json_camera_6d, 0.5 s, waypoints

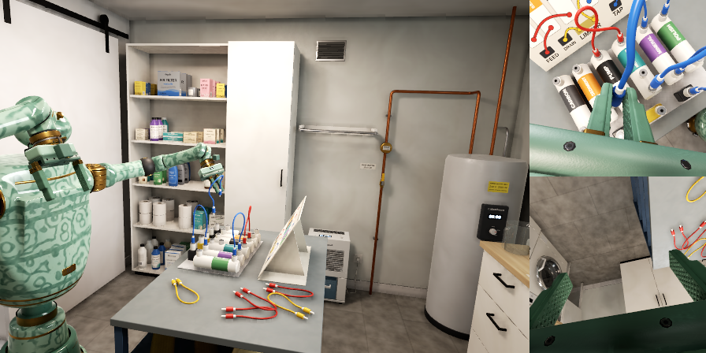R -501 36 864, 37 93 6, 22 -15 96, 110. L -215 64 1595, 43 88 -21, -82 28 -50, 14. Base. Camera 642, 4 -98 -17
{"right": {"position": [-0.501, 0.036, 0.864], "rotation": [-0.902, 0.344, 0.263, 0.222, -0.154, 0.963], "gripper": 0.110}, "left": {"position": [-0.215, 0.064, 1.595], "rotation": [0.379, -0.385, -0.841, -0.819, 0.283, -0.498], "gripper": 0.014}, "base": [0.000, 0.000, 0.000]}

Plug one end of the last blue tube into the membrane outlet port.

{"right": {"position": [-0.501, 0.037, 0.864], "rotation": [-0.902, 0.344, 0.263, 0.222, -0.154, 0.963], "gripper": 0.110}, "left": {"position": [-0.214, 0.063, 1.595], "rotation": [0.378, -0.385, -0.842, -0.820, 0.283, -0.498], "gripper": 0.000}, "base": [0.000, 0.000, 0.000]}
